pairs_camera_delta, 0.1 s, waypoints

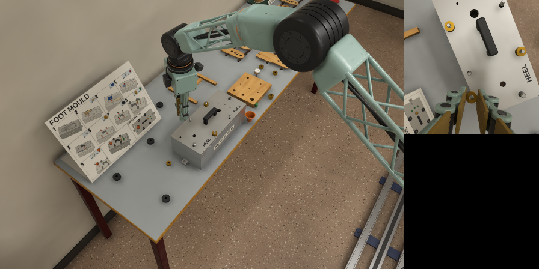R -78 -85 1341, -2 62 78, 39 73 -57, 20. Base. Camera 1187, 1 -62 -79

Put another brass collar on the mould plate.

position x=+26 y=-6 z=+23 rotation rx=+0.2 ry=-2.4 rz=-3.8 grip=-10 | base forward=+0 left=+1 turn_left=+0.0
